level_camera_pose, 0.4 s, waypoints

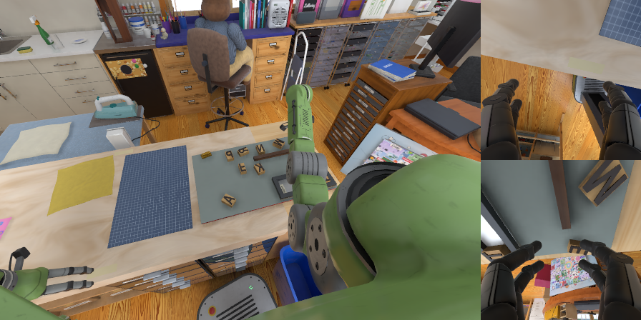R 295 615 600, 31 95 -1, -10 4 99, 59, tips 18 -37 146, 18 38 146, -18 38 147, -18 -37 146. L -499 610 27, 0 100 0, 90 0 44, 126, tips 18 74 147, 18 -74 147, -18 -74 147, -18 74 147. Base. Head -26 51. Camera 700, 0 78 62, 100 0 0
R574654400531595499490504599059t500500500i500500500m500500500r500500500 L375653257500600500590500544126t500500500i500500500m500500500r500500500 B500500500 E500500

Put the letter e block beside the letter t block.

R587655411545589496508500600059 E504500
